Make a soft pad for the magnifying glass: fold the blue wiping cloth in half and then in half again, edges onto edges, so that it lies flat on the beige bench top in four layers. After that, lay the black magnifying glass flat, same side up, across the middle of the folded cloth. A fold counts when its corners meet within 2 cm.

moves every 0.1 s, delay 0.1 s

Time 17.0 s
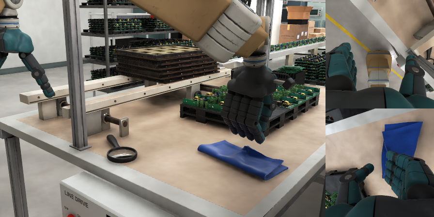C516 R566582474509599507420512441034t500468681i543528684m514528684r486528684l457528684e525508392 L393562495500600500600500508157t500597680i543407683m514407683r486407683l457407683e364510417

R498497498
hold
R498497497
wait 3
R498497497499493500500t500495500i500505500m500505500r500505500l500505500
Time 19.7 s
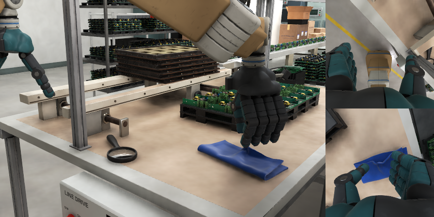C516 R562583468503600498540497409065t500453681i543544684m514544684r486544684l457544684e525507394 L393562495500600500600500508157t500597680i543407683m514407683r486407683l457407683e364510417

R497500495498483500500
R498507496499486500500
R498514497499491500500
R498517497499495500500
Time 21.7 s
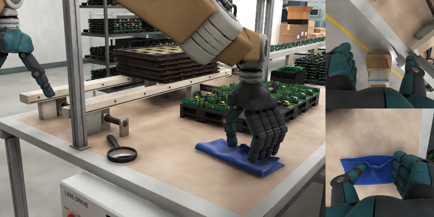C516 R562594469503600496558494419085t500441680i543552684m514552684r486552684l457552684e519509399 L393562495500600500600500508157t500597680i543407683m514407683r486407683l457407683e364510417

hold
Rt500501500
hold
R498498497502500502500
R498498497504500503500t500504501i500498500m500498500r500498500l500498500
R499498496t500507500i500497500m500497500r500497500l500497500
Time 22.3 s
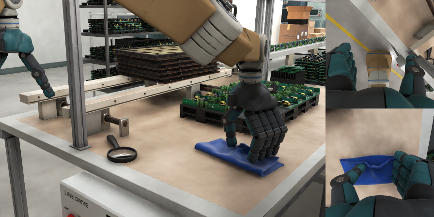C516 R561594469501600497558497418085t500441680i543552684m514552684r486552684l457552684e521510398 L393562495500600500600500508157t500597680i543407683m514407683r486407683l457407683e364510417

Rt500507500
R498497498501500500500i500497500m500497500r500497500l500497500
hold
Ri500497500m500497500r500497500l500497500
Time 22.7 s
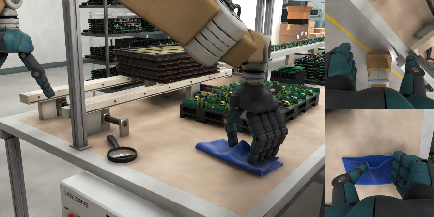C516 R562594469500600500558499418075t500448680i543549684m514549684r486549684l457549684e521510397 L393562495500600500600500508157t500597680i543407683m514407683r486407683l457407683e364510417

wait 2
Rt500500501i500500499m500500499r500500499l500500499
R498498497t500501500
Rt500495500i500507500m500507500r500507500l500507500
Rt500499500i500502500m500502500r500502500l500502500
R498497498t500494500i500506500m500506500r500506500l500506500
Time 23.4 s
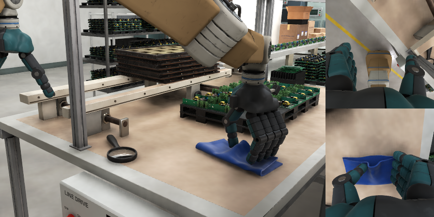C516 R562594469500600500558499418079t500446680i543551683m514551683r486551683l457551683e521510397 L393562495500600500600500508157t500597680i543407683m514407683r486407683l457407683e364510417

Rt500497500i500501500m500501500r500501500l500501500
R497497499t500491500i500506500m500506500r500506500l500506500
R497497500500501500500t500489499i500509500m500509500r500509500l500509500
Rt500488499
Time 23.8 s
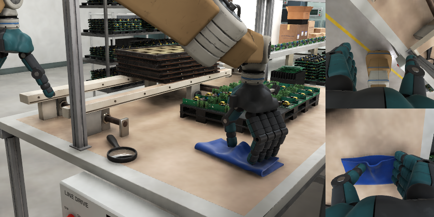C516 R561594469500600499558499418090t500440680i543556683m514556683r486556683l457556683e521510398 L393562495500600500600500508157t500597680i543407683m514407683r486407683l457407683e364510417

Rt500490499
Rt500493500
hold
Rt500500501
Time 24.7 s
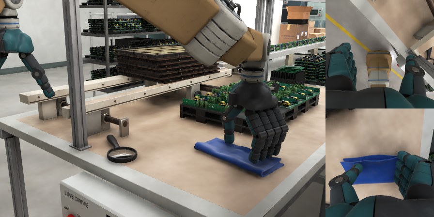C516 R562590469501600499557499418097t500435680i543558683m514558683r486558683l457558683e522509396 L393562495500600500600500508157t500597680i543407683m514407683r486407683l457407683e364510417

R506480485500499500500t500513500i500487500m500487500r500487500l500487500
R508484480501499501500t500513500i500488500m500488500r500488500l500488500
R509490475501498501500t500513500i500488500m500488500r500488500l500488500
R510494473501498501500t500512500i500488500m500488500r500488500l500488500
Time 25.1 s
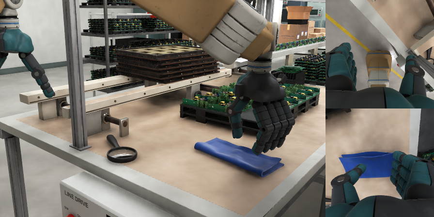C516 R565585462500600500559500419072t500447680i543545683m514545683r486545683l457545683e529508386 L393562495500600500600500508157t500597680i543407683m514407683r486407683l457407683e364510417

R510496473502498502500t500512500i500489500m500489500r500489500l500489500
R510496473502498502500t500512500i500495500m500495500r500495500l500495500
R509496474501498501500t500506500i500500501m500500501r500500501l500500501
R508496477501498501500t500507499i500496500m500496500r500496500l500496500
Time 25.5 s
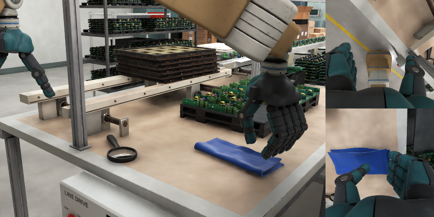C516 R570584451499600502561503421052t500458680i543536684m514536684r486536684l457536684e535504374 L393562494500600500600500508157t500597680i543407683m514407683r486407683l457407683e364510417

R506497482501498501500t500501500i500498500m500498500r500498500l500498500
Rt500502500
Rt500510498i500496499m500496499r500496499l500496499
Rt500503501i500499500m500499500r500499500l500499500
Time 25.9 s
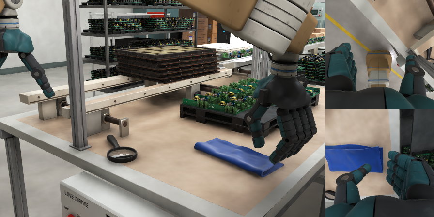C516 R572584447498600503563504422044t500463680i543533683m514533683r486533683l457533683e537503370 L393562495500600500600500508157t500597680i543407683m514407683r486407683l457407683e364510417

Rt500505499i500497499m500497499r500497499l500497499
R499502497t500499501i500501500m500501500r500501500l500501500
R500512497
R500518497
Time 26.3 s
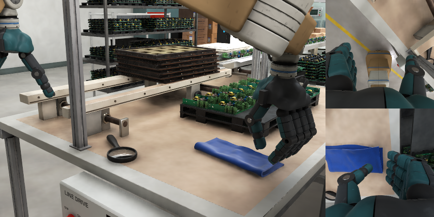C516 R572587447498600503563504422043t500464680i543533683m514533683r486533683l457533683e536504371 L393562495500600500600500508157t500597680i543407683m514407683r486407683l457407683e364510417

R499517498
R499513498
R499510498
R499507499
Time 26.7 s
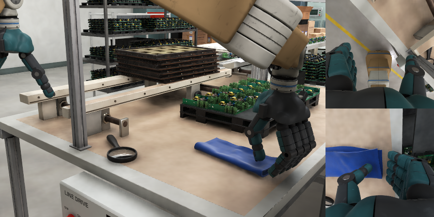C516 R572594446497600503563504422044t500463680i543533683m514533683r486533683l457533683e533508373 L393562495500600500600500508157t500597680i543407683m514407683r486407683l457407683e364510417

R499502499
R499499498
Rt500499500
hold
R499499498t500501500
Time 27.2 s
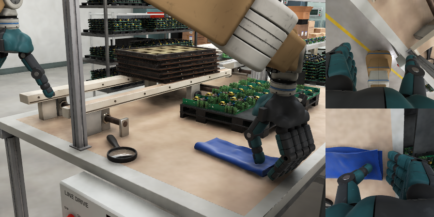C516 R572595447497600503563504422043t500464680i543533683m514533683r486533683l457533683e533509374 L393562495500600500600500508157t500597680i543407683m514407683r486407683l457407683e364510417

R498499499t500504499i500499500m500499500r500499500l500499500
R498499500500500500500t500504500i500496500m500496500r500496500l500496500
R497499500t500504499i500498500m500498500r500498500l500498500
R497499500501501500500t500500501
R497499500t500503501i500496500m500496500r500496500l500496500
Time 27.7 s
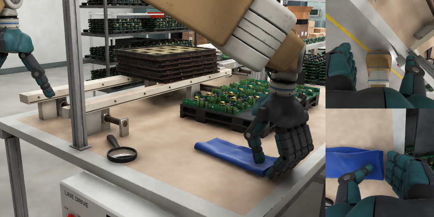C516 R571595448497600504563505422037t500468679i543531683m514531683r486531683l457531683e533509374 L393562495500600500600500508157t500597680i543407683m514407683r486407683l457407683e364510417

R498499500t500503501
R497499500500500500500i500496500m500496500r500496500l500496500
R497499500t500504500i500496500m500496500r500496500l500496500
R497500500500500500500i500496500m500496500r500496500l500496500
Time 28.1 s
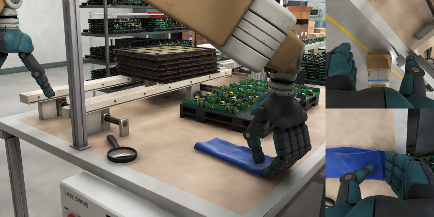C516 R571595449496600505562506422029t500472680i543526683m514526683r486526683l457526683e533509375 L393562495500600500600500508157t500597680i543407683m514407683r486407683l457407683e364510417

R497500500t500503500i500496500m500496500r500496500l500496500
R497499500501500500500t500503500i500496500m500496500r500496500l500496500
R497500500t500503501i500496500m500496500r500496500l500496500
R497500500i500496500m500496500r500496500l500496500
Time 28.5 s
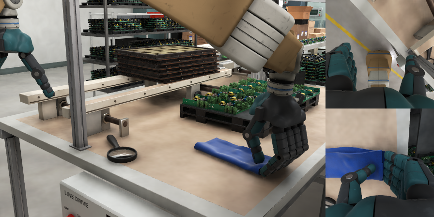C516 R570595449496600506563507422020t500476679i543521683m514521683r486521683l457521683e532509375 L393562495500600500600500508157t500597680i543407683m514407683r486407683l457407683e364510417

R496500501t500503501i500496500m500496500r500496500l500496500
R496500501500500500500t500503501i500496501m500496501r500496501l500496501
Rt500503501i500496500m500496500r500496500l500496500
R497501500501500500500t500503501i500496500m500496500r500496500l500496500
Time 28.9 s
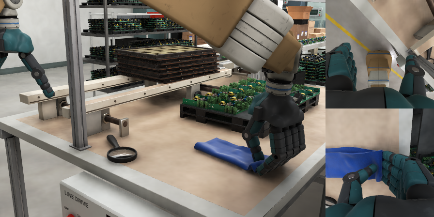C516 R569595450495600506563508422012t500480679i543518684m514518684r486518684l457518684e532509375 L393562495500600500600500508157t500597680i543407683m514407683r486407683l457407683e364509417

R497501500t500503501i500495500m500495500r500495500l500495500
Rt500503501i500495500m500495500r500495500l500495500
Rt500503501i500495500m500495500r500495500l500495500
Rt500499501i500495500m500495500r500495500l500495500
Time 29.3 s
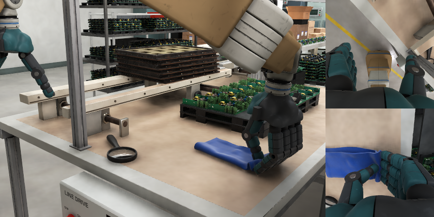C516 R569595451495600507563508423004t500483680i543513684m514513684r486513684l457513684e532509375 L393562494500600500600500508157t500597680i543407683m514407683r486407683l457407683e364509418

R498499499i500494500m500494500r500494500l500494500
R497493500i500493499m500493499r500498499l500493499
R494488503i500493499m500493499l500493499
R491483507t500508497i500496498m500496498r500496498l500496498
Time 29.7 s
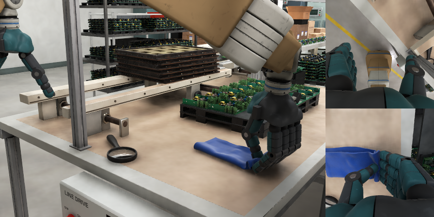C516 R568594452495600507563508422002t500481681i543509684m514509684r486509684l457509684e533509375 L393562495500600500600500508157t500597680i543407683m514407683r486407683l457407683e364509418

R489481509t500517493i500493497m500493497r500493497l500493497
R489482510t500525488i500490495m500490495r500490495l500490495
R492487507t500523489
R496493503
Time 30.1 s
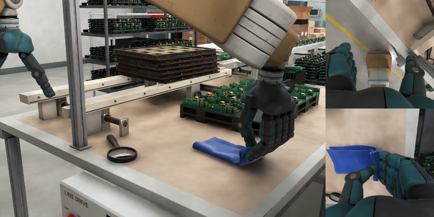C516 R564588456496600507563508422000t500483680i543507684m514508684r486508684l457507683e533507376 L393562495500600500600500508157t500597680i543407683m514407683r486407683l457407683e364510417

hold
hold
hold
R491492506501500501500
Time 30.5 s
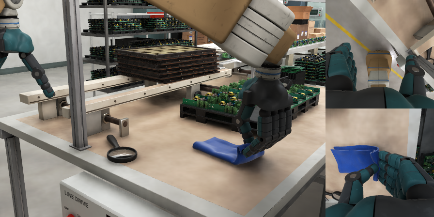C516 R564587457495600507563508422000t500483680i543507683m514507683r486507683l457507683e533507377 L393562495500600500600500508157t500597680i543407683m514407683r486407683l457407683e364510417

R483487514
R478486521501499501500
R476489524501499501500
R476495525501500501500
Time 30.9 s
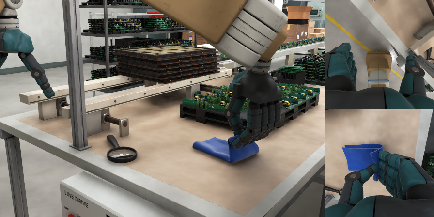C516 R556583465494599508563510423000t500483680i543507683m514507683r486507683l457507683e530508382 L393562495500600500600500508157t500597680i543407683m514407683r486407683l457407683e364510417

R476500523501500501500
R479503520
R483504516502499500500
R486504513
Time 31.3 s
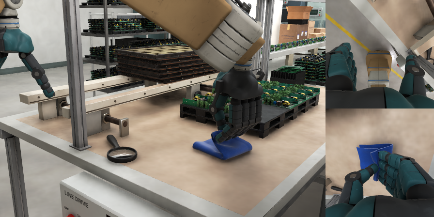C516 R547585475492599509563512424000t500483680i543507683m514507683r486507683l457507683e524512390 L393562495500600500600500508157t500597680i543407683m514407683r486407683l457407683e364510417

R488504510501500500500
R493501505
R497499501
hold
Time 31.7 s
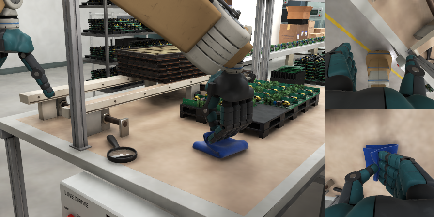C516 R544587478492599509564512424000t500483680i543507683m514507683r486507683l457507683e522513393 L393562495500600500600500508157t500597680i543407683m514407683r486407683l457407683e364510417

hold
hold
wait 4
R499497500
R499497502t500522490
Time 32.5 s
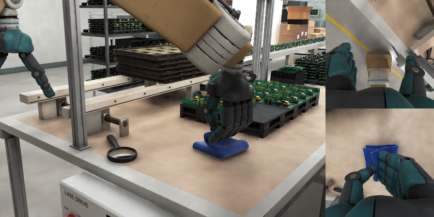C516 R545587479492599509563512424000t500483680i543507683m514507683r486507683l457507683e521513393 L393562495500600500600500508157t500597680i543407683m514407683r486407683l457407683e364510417

R497497502t500517493i500495497m500495497r500495497l500495497
R496497502t500508497i500502499m500501499r500501499l500502499
R496497502t500497500i500510500m500510500r500510500l500510500
R495497503t500499500i500506500m500506500r500506500l500506500
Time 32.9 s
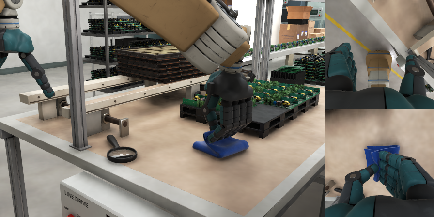C516 R544587480492599509564512424002t500483680i543511683m514511683r486511683l457511683e520512395 L393562495500600500600500508157t500597680i543407683m514407683r486407683l457407683e364510417

R492498506t500493500i500509500m500511500r500511500l500509500
R490498508t500496500i500503500m500505500r500504500l500503500
R490497509t500492500i500507500m500507500r500507500l500507500
R490497510t500497500i500502500m500502500r500502500l500502500
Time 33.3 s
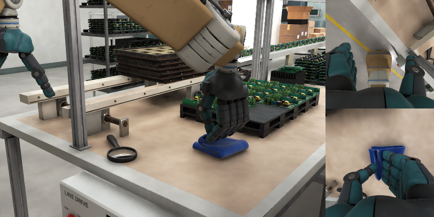C516 R541587484492599509564512424015t500478680i543519683m514519683r486519683l457519683e518513399 L393562495500600500600500508157t500597680i543407683m514407683r486407683l457407683e364510417

R490498509t500492500i500507500m500507500r500507500l500507500
R491496507t500497500i500503500m500503500r500503500l500503500
R494488503t500492500i500507500m500507500r500507500l500507500
R496480500t500488500i500511500m500511500r500511500l500511500
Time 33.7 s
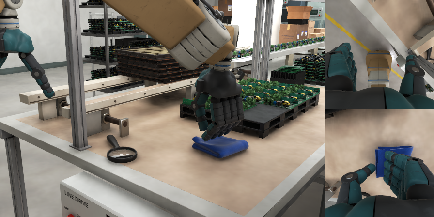C516 R537585488492599509564512424027t500473680i543525683m514525683r486525683l457525683e515512402 L393562495500600500600500508157t500597680i543407683m514407683r486407683l457407683e364510417

R492477496500499499500t500484500i500515500m500515500r500515500l500515500
R484479493500497499500t500481500i500518500m500518500r500518500l500518500
R471487488500493498500t500480500i500518500m500518500r500518500l500518500
R461495483500490498500t500479500i500518500m500518500r500518500l500518500
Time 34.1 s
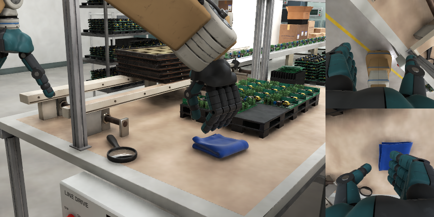C516 R531578486495599509568510427063t500455680i543544684m514544684r486544684l457544684e518514397 L393562495500600500600500508157t500597680i543407683m514407683r486407683l457407683e364510417

R456499481500489498500t500483500i500514500m500514500r500514500l500514500
R456500482500489498500
R455501483499489498500
R455503483499490498500
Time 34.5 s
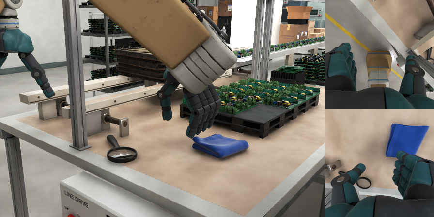C516 R513578479498600509579507439092t500440681i543558684m514558684r486558684l457558684e515523390 L393562495500600500600500508157t500597680i543407683m514407683r486407683l457407683e364510417

R455504484499490497500
R455504484499489497500
R455504484499489498500
R456504484499489498500
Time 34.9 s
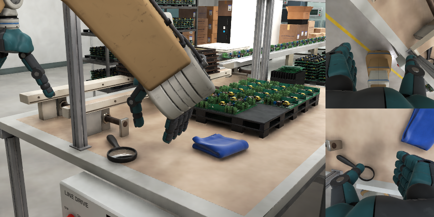C516 R494581472501600508588503452093t500439680i543558684m514558684r486558684l457558684e505534386 L393562495500600500600500508157t500597680i543407683m514407683r486407683l457407683e364510417

R457504485499490497500
R458504486499490497500
R466502488499492498500
R477501492499495499500
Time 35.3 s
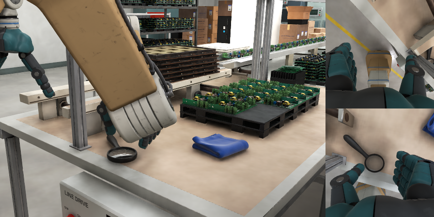C516 R477583466504600508594499465093t500439680i543558684m514558684r486558684l457558684e489543384 L393562495500600500600500508157t500597680i543407683m514407683r486407683l457407683e364510417

R489500495
hold
hold
hold
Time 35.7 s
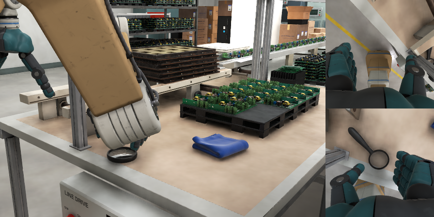C516 R475583465504600507594499467093t500439680i543558684m514558684r486558684l457558684e487544383 L393562495500600500600500508157t500597680i543407683m514407683r486407683l457407683e364509417

hold
hold
R499498500
hold
hold
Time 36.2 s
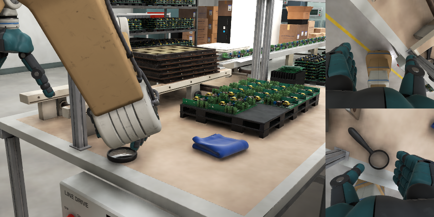C516 R474583466504600507594499466093t500439680i543558684m514558684r486558684l457558684e487544384 L393562495500600500600500508157t500597680i543407683m514407683r486407683l457407683e364510417

R499499499
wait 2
R500506500498499500500
R500514501496498501500
R501517502495498501500
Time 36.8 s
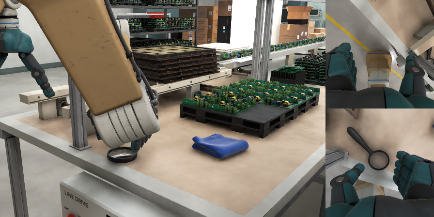C516 R475587466503600504595498468093t500439680i543558684m514558684r486558684l457558684e486544385 L393562495500600500600500508157t500597680i543407683m514407683r486407683l457407683e364509417

R501516501496499500500
R500513500498499500500
R499510499
R500507499500500500500
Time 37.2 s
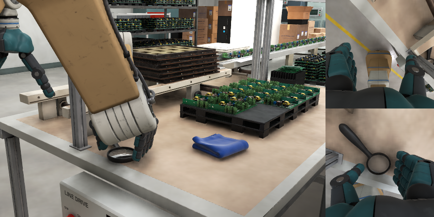C516 R475593467502600500595497470093t500439680i543558684m514558684r486558684l457558684e484544386 L393562495500600500600500508157t500597680i543407683m514407683r486407683l457407683e364510417

R500507498
R499503499
hold
hold
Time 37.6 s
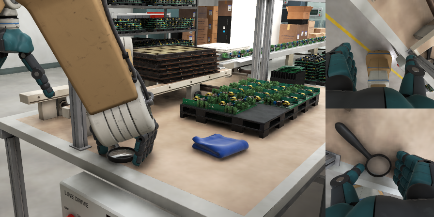C516 R475596467502600499595498469093t500439680i543558684m514558684r486558684l457558684e484544386 L393562495500600500600500508157t500597680i543407683m514407683r486407683l457407683e364510417

Rt500503500i500497500m500497500r500497500l500497500
Rt500505500i500495500m500495500r500495500l500495500
hold
Rt500505500i500495500m500495500r500495500l500495500
Rt500505500i500495500m500495500r500495500l500495500
Rt500505500i500495500m500495500r500495500l500495500
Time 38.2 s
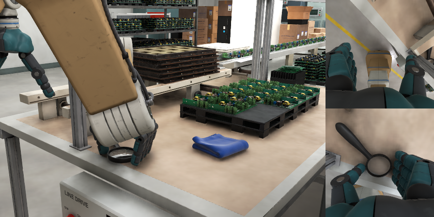C516 R475596467502600499595498469085t500442680i543553684m514553684r486553684l457553684e484544386 L393562495500600500600500508157t500597680i543407683m514407683r486407683l457407683e364509417

Rt500505500i500495500m500495500r500495500l500495500
Rt500505500i500495500m500495500r500495500l500495500
Rt500499500i500495500m500501500r500500499l500495500
Rt500499500i500495500m500501500r500501500l500495500
Ri500495500l500495500
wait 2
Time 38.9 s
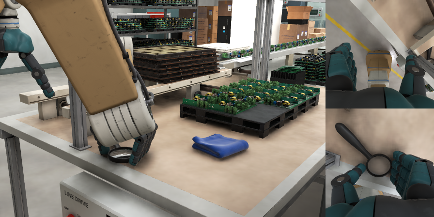C516 R475596467502600499595498469076t500444680i543547683m514547683r486547683l457547683e484544386 L393562495500600500600500508157t500597680i543407683m514407683r486407683l457407683e364509417

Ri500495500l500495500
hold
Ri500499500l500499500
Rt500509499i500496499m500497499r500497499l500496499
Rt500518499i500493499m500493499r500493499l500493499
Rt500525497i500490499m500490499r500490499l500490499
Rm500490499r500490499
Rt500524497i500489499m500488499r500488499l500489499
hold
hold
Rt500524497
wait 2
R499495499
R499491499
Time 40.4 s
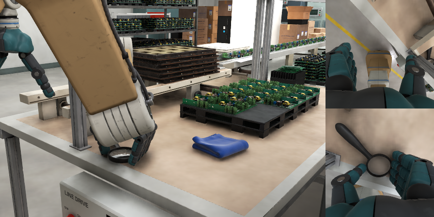C516 R475595466502600499595497469075t500445680i543546684m514546684r486546684l457546684e484544386 L393562495500600500600500508157t500597680i543407683m514407683r486407683l457407683e364510417

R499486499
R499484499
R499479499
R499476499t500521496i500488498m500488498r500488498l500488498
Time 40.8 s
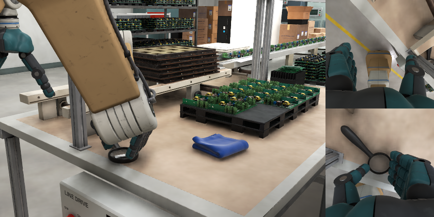C516 R475589466503600499595497469048t500462678i543537683m514537683r486537683l457537683e485543387 L393562495500600500600500508157t500597680i543407683m514407683r486407683l457407683e364510417

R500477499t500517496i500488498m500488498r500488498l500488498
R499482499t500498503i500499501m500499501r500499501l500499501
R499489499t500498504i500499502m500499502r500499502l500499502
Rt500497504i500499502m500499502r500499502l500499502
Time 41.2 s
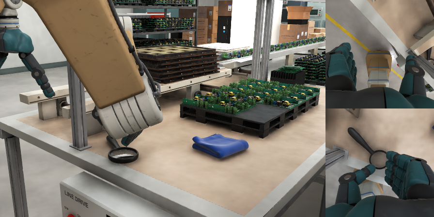C516 R475582467503600499595497469035t500470679i543530683m514530683r486530683l457530683e487541389 L393562495500600500600500508157t500597680i543407683m514407683r486407683l457407683e364510417

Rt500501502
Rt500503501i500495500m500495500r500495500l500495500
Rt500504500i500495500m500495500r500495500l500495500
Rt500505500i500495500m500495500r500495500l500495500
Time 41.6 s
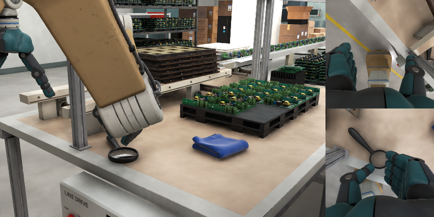C516 R475582467503600499595497469028t500472680i543525683m514525683r486525683l457525683e487541389 L393562495500600500600500508157t500597680i543407683m514407683r486407683l457407683e364510417

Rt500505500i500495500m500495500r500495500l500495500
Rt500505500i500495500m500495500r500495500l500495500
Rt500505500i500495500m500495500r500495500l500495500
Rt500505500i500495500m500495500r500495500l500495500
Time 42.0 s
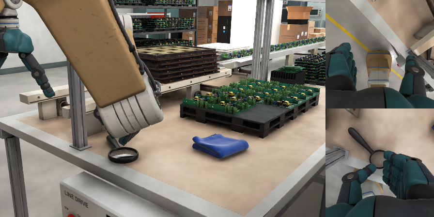C516 R475582467503600499595497469016t500477680i543519683m514519683r486519683l457519683e487541389 L393562495500600500600500508157t500597680i543407683m514407683r486407683l457407683e364510417

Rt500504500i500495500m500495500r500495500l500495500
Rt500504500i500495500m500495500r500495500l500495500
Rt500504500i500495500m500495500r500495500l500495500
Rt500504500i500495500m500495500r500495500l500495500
